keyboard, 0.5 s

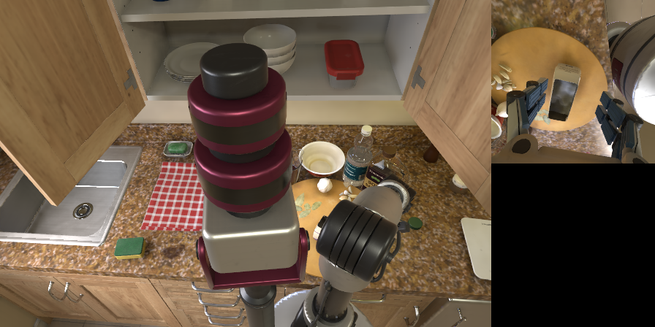R 263 912 507, -17 98 12, -59 -1 -81, 95. Camera 1047, -5 74 67, 100 7 0

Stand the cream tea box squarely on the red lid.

> d2 r1 w10 i11 j15
